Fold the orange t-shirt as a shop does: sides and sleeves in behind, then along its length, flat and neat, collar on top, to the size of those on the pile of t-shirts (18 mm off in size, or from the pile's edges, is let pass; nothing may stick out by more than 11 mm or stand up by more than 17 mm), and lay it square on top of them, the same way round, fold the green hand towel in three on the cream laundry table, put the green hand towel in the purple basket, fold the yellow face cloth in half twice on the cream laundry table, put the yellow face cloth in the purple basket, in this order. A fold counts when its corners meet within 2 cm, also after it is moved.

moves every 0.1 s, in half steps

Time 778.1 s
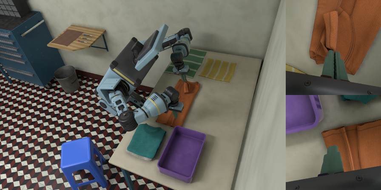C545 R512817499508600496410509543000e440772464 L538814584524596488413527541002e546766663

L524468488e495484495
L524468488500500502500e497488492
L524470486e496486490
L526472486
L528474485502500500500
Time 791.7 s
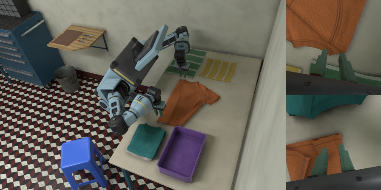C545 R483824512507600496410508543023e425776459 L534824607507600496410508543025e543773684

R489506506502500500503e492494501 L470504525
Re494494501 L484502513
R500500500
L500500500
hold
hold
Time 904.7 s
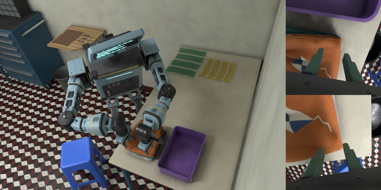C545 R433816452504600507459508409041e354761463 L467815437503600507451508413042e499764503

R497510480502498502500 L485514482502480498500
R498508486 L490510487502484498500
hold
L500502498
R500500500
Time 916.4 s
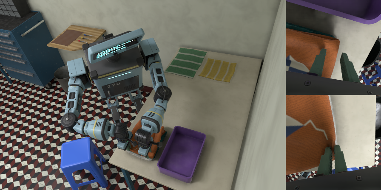C545 R433826451504600508460509409007e355767464 L465822435503600508460508409031e493766502

L498498498500500500510
L497498496
hold
hold
hold
L500504500
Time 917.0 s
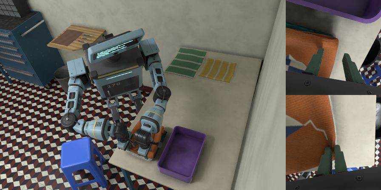C545 R433826451504600508460509409007e355767464 L465822434503600508460508409042e492765502

L500506500
L500510500
L500512500
L500516500
L500516500
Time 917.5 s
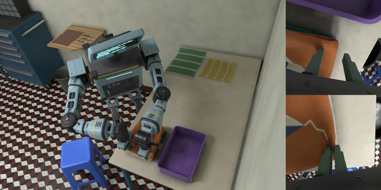C545 R433826451504600508460509409007e355767464 L465825435503600508460508409042e491766502

L500516500
L500514500
L500510500
L500506500
L500506500
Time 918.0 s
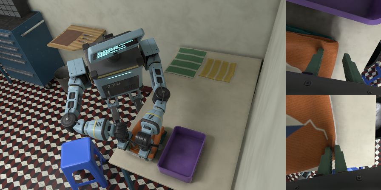C545 R433826451504600508460509409007e356767464 L465827435503600508460508409042e490768502

hold
hold
L500504500500500500495
hold
hold
L500504498500500500495
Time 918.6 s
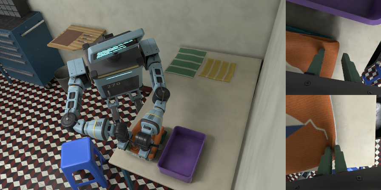C545 R433826451504600508460508409007e356767464 L465827435503600508460509409037e490768502

L500504500
hold
hold
L500504498498500500495
hold
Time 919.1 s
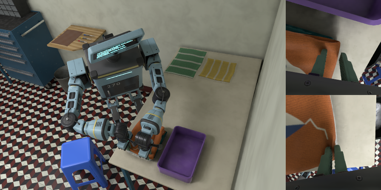C545 R433826451504600508460508409007e356767464 L465827435504600508460509409028e490768502

L500504500
L500504500500500500494
hold
hold
L500504500
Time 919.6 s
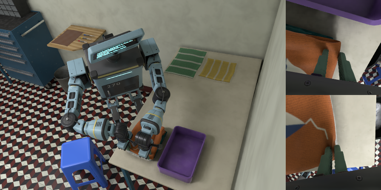C545 R433826451504600508460508409007e356767464 L465827435504600509460509409022e490768502

L500504500498500500495
hold
hold
hold
L502504500500500502494
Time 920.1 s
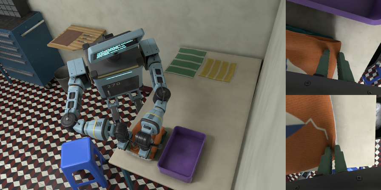C545 R433826451504600508460508409007e356767464 L465827435504600508460509409012e491768502

hold
hold
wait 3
L500504500500500500496
hold
hold
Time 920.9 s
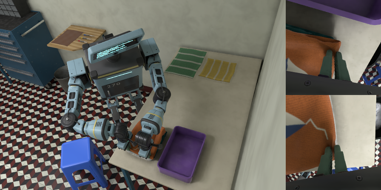C545 R433826451504600508460509409007e355767464 L465827435503600508460509409007e491768502

L502504500
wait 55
R498494502 L502492502
R499484504 L505480503
R501470506500500502495 L507462505498500500495
R501456508498500502500 L508450509
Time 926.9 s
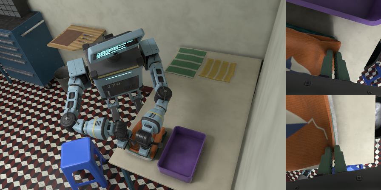C545 R433823452503600508460509409005e355765464 L466823436503600508460508409006e494766502

R504444512496500501500 L506440513498500500500
R505438515496500501500 L507436517496500501500
R506448511 L506448513
R503476506498500502500 L503478506
L500496500500500502500
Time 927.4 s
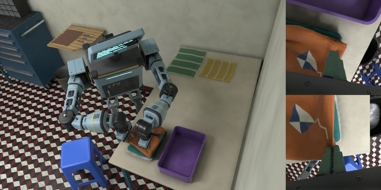C545 R434810454502600505460505409004e356759463 L467810439503600505460506409000e502762503

hold
hold
L500500500
hold
R500500500 L500498500500500500507
R500496502 L500494502502500500500
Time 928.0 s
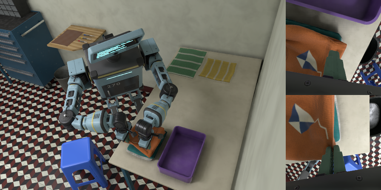C545 R434810454502600505460505409004e356759463 L467810439502600505460505409000e502762503

R503492506 L502490502504500497510
R504488510502500500500 L503484504508500497500
R504484512504500499500 L501478506510500496507
R506480511504500497500 L501472506511500494500
R506480513504500497500 L503470506511500494508
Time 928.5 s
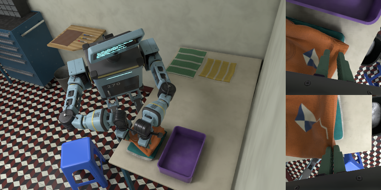C545 R435806457503600507460507409004e357757463 L468804440505599512460513409017e499758502

R507480515 L503470506511500494500e478462489
R507478515504500499500 L503470506513500494508e474458492
R507478515504500497500 L503468506513500494500e470458493
R506480513504500497500 L503470506511500494508e473464494
R506478513 L503468506511500494500e469466495
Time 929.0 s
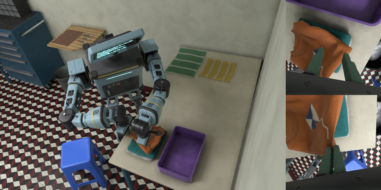C545 R437801461504599510460511409004e358755462 L469796441510597523461526411041e492748500

R506478513504500499500 L503470506513500494506e459470499
R506480513504500499500 L503472504512500496500
R506482511504500497500 L503474504510500496503
R504488510 L503482504508502497500
R503492506 L501486504506502497500
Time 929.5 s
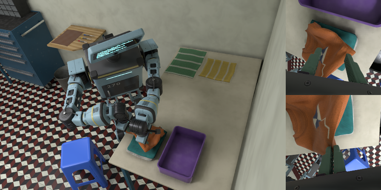C545 R438796464506599512460514409004e359754462 L470789443514593533462536415050e481742499

R501496504 L500492502504500497500
R500498502
hold
hold
R499506496 L500504498498500500500
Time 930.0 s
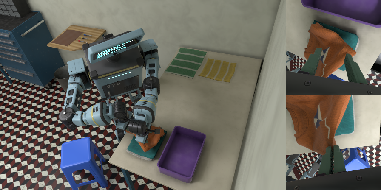C545 R439795464506599512460514409004e359753462 L470787443515593534463538415050e479742499

R497514492 L498506498494500503500
R494522489 L497510496492500503500
R496526487498500502500 L497512496490500504500
R493532483496500503500 L495516495489500506500e541500503
R493534483496500501500 L495520493487500506500
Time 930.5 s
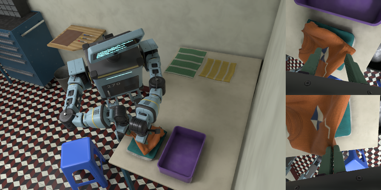C545 R437801461504599511460512409004e358756462 L469791442512596527461530413050e488743499

R491536483496500501500 L494522491487500506500
R491538483496500501500 L494526491487498506500
R493536481 L494526491487498506500
R493536483498500500500 L495528493489500506503
R493536485 L497530492493500505500
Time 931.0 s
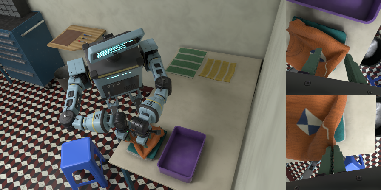C545 R435811457504600508460509409004e356760463 L467798440507599515461517410053e496746501

R493536485 L496532490494500503500
R493538485 L494538489494500503500
R493538485 L494542489494500503500
R494532487 L496540490494500501500
R494528489 L497536492494500501503
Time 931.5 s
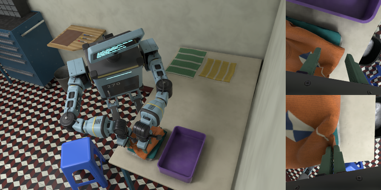C545 R433821453504600508460509409004e355765464 L466808437505599510460511409053e496751501

R496522490 L497528492496500503500
R497516492 L497522494
L497512496
hold
R500502500 L500498500498500500500
